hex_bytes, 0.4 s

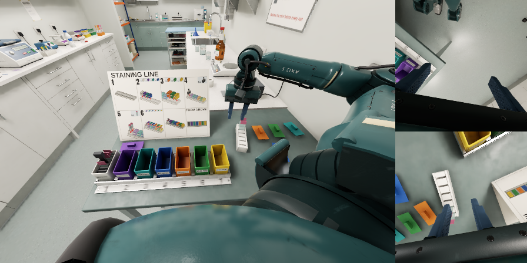R 154 326 419, 0 100 -3, -99 0 16, 38. L -359 191 0, 0 100 0, -82 0 -57, 110. Base. Head -34 45. Camera 468, 0 70 71, 100 0 0

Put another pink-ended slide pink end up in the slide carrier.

63C5E98BC80180F84AA6C800800800800800800000800800800800800
